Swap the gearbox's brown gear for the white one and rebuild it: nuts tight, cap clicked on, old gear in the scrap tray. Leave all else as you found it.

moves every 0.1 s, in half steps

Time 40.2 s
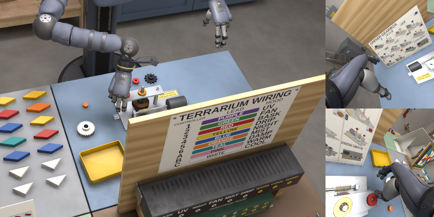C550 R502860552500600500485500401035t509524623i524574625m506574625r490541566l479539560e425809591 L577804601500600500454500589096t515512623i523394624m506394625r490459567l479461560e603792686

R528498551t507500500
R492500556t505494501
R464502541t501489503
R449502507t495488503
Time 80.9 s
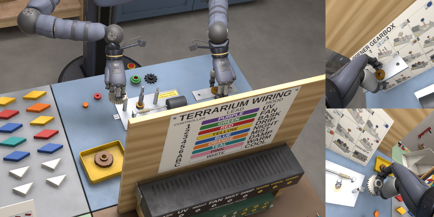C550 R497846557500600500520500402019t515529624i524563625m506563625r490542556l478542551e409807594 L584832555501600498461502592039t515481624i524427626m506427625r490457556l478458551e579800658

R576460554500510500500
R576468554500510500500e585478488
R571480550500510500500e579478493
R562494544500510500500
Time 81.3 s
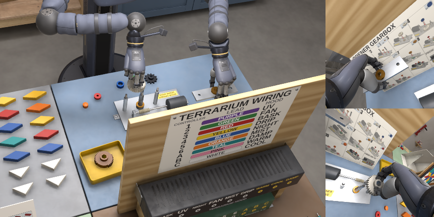C550 R513841568500600500513500401019t515529624i524563625m506563625r490543556l478542551e427803591 L584832555501600498461502592039t515481624i524427626m506427625r490457556l478458551e579800658

R543512530
R523520515500504500500
R507516508
hold
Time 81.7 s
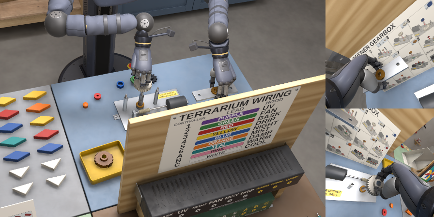C550 R517844571500600500510500400019t515529624i524563625m506563625r490543556l478542551e434804591 L584832555501600498461502592039t515481624i524427626m506427625r490457556l478458551e579800658

R500500502
hold
R500500500
R500502500
R502506500500498500500
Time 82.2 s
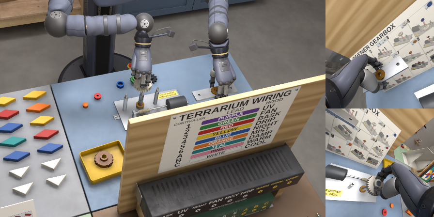C550 R518845571500600500510500401019t515529624i524563625m506563625r490543556l478542551e434804591 L584832555501600498461502592039t515481624i524427626m506427625r490457556l478458551e579800658

R502508502
R502508502
R500518500
R500532500
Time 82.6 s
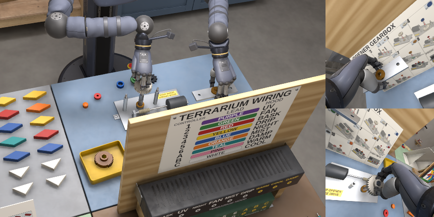C550 R518848571500600500511500401019t515529624i524563625m506563625r490543556l478542551e434806591 L584832555501600498461502592039t515481624i524427626m506427625r490457556l478458551e579800658

R498546502
R498550502t500516496
R500540502
R500528500
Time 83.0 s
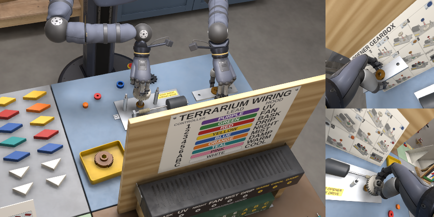C550 R518858571500600500511500401019t515529624i524562625m506564625r490543556l478542551e434811591 L584832555501600498461502592039t515481624i524427626m506427625r490457556l478458551e579800658

R500516502
hold
hold
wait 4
R500496502
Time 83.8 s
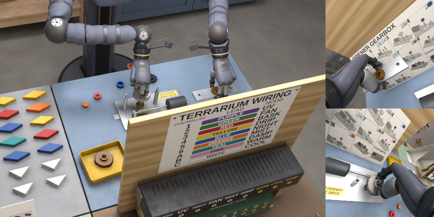C550 R518859571500600500511500401019t515529624i524562625m506564625r490543556l478542551e434812591 L584832555501600498461502592039t515481624i524427626m506427625r490457556l478458551e579800658

hold
hold
hold
R500516500e502502500
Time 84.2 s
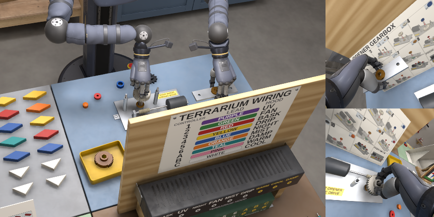C550 R518859571500600500511500401019t515529624i524562625m506564625r490543556l478542551e434812591 L584832555501600498461502592039t515481624i524427626m506427625r490457556l478458551e579800658

R500534500e498512502
R498548502e500520502
R498554502
R500546500
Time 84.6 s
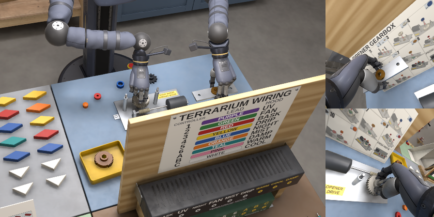C550 R518870571500600500511500401019t515529624i524562625m506564625r490543556l478542551e434816591 L584832555501600498461502592039t515481624i524427626m506427625r490457556l478458551e579800658

R500532502
R500516502
hold
hold
hold
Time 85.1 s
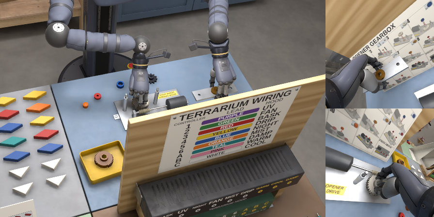C550 R518873571500600500511500401019t514529624i524562625m506564625r490543556l478542551e434818592 L584832555501600498461502592039t515481624i524427626m506427625r490457556l478458551e579800658

Rt501508498i499496499m500495498
Rt501500500i500500501m500499500
Rt500498500i500502500m500502500
Rt500498500i500503500m500503500
Rt500497500i500504500m500504500
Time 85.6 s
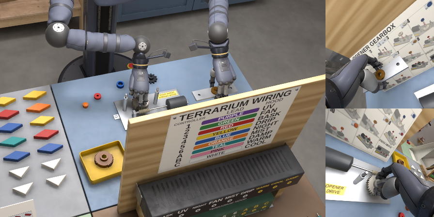C550 R518873571500600500511500401024t515526624i524565626m506566625r490543556l478542551e434818592 L584832555501600498461502592039t515481624i524427626m506427625r490457556l478458551e579800658

Rt500493500i500510500m500507500r500499502l500499502
Rt500489500i500513500m500508500r501497503l500498504
Rt500490500i500513499r500499505l500499503
Rt500492500r500499503l501499505
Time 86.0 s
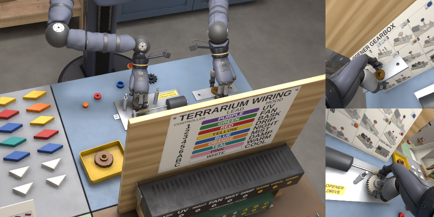C550 R518873571500600500511500401045t515516625i524578625m506574625r490541560l478540555e434818592 L584832555501600498461502592039t515481624i524427626m506427625r490457556l478458551e579800658

Rt500499500r500501505
R500484500t500503500i500497500r500499505l501499504
R500458500t501508499i500498500m500499499
R500434500t501514498i499495500m500495499r500499500l500500499
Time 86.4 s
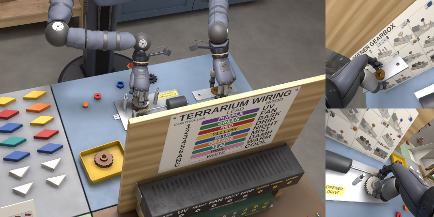C550 R518869571500600500511500401043t515518624i524577625m506574625r490540565l479539559e434817591 L584832555501600498461502592039t515481624i524427626m506427625r490457556l478458551e579800658

R500422502t501518497i499493500m500493498r500500497l501500497e501458496
R500418502t500496501i500498501m500502501r500500501l500500501e503452497
R500416502l500500502
R494428509500498500500r500500502l500500502 Lt500480496i498510498m500509497
